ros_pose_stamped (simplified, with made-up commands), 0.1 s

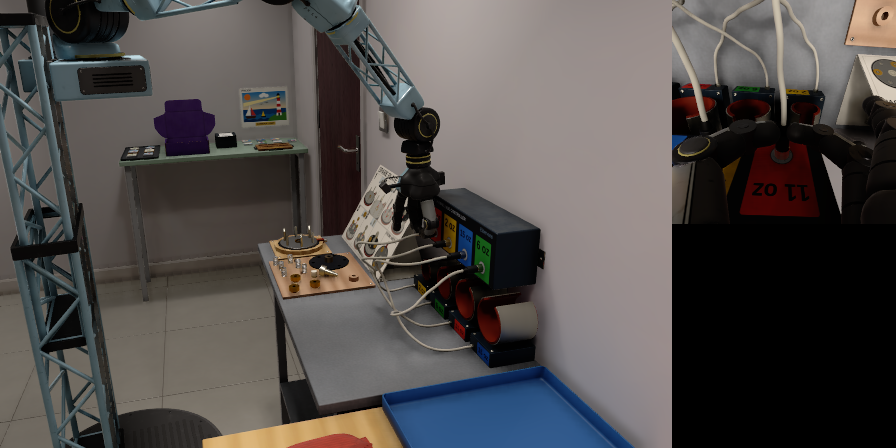R 766 -314 178, 7 -1 -100, 9 100 0, 6, tips 0 -16 158, 30 95 176, 0 13 162, -30 95 176. Camera 97 -1534 668, 32 89 -32, 94 -35 -2
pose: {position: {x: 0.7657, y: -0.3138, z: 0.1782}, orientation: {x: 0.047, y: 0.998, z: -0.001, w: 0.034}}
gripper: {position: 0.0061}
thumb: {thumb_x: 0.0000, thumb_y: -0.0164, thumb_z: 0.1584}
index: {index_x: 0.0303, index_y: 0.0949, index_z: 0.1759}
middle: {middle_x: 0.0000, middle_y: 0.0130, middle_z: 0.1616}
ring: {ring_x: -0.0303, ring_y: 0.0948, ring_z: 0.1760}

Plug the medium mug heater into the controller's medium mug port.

pose: {position: {x: 0.7666, y: -0.3136, z: 0.1770}, orientation: {x: 0.047, y: 0.998, z: 0.000, w: 0.033}}
gripper: {position: 0.0000}
thumb: {thumb_x: 0.0000, thumb_y: -0.0124, thumb_z: 0.1564}
index: {index_x: 0.0303, index_y: 0.0950, index_z: 0.1758}
middle: {middle_x: 0.0000, middle_y: 0.0060, middle_z: 0.1586}
ring: {ring_x: -0.0303, ring_y: 0.0949, ring_z: 0.1759}
